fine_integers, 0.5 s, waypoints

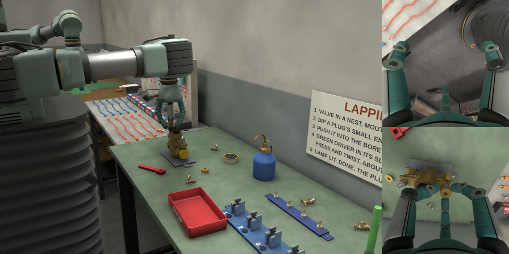R 498 44 108, 0 -1 -100, 37 93 -1, 27, tips 0 -22 146, 19 11 147, -19 11 146. L 248 409 221, 0 0 -100, 0 -100 0, 142, tips 0 82 147, 71 -41 147, -71 -41 147. Base. Camera 104 -958 468, 40 86 -32, 90 -43 -3
49792,4435,10831,-5984,-30829,85,2736,0,-2181,14627,1883,1054,14675,-1886,1066,14649,24769,40944,22131,31398,6,-33,14210,0,8201,14657,7111,-4100,14653,-7109,-4103,14653,0,0,0

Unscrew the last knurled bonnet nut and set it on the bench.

49793,4429,10790,202,-31393,110,624,0,-1655,14542,1136,643,14546,-1250,735,14495,24794,40949,22125,31406,4,-40,14210,0,8202,14656,7112,-4100,14652,-7109,-4103,14653,-1,3,3
